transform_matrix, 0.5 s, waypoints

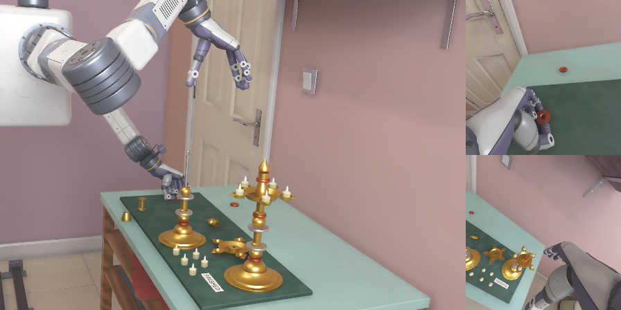R 392 -343 1294, 0 0 -100, 100 0 0, 96, tips 15 -12 123, 21 106 124, 4 106 125, -13 107 122, -28 104 102. L 543 264 809, 15 -41 -90, -94 -35 0, 14, tips 18 -26 106, 18 -66 107, 6 -43 71, -10 -40 64, -21 -39 57. Base. Camera -83 -1474 1440, 41 88 -24, 91 -40 8
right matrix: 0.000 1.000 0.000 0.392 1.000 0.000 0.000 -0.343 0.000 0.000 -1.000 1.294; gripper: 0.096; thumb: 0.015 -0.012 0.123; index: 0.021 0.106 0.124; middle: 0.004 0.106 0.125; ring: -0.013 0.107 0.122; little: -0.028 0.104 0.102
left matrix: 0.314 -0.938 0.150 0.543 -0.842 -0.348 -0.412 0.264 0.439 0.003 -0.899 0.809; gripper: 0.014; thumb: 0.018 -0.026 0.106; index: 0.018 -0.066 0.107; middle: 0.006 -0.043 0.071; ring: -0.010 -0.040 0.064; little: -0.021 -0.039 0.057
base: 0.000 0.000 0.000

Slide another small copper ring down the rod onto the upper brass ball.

right matrix: 0.000 1.000 0.000 0.392 1.000 0.000 0.001 -0.343 0.001 0.000 -1.000 1.294
left matrix: 0.314 -0.938 0.150 0.542 -0.842 -0.348 -0.412 0.260 0.439 0.003 -0.899 0.827; gripper: 0.000; thumb: 0.018 -0.029 0.105; index: 0.018 -0.061 0.106; middle: 0.006 -0.043 0.066; ring: -0.010 -0.040 0.059; little: -0.021 -0.040 0.053
